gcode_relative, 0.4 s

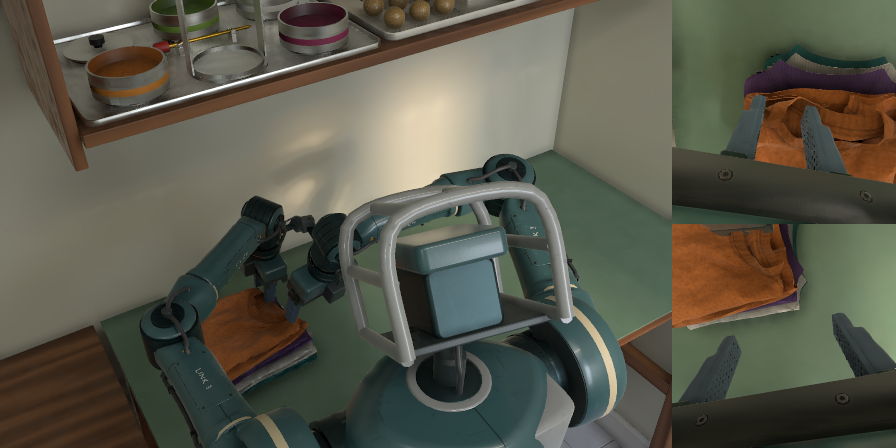R 441 -3 179, 37 8 -92, 21 -98 1, 85. L 600 31 106, 21 0 -98, -98 -3 -21, 34. Base. Camera -467 377 1075, 73 -35 -59, -46 -89 -4

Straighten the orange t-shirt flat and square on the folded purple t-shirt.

T2 G91 G1 X-0.2 Y-0.1 Z-10.0 A0.2 B-0.1 C0.2 S33.8
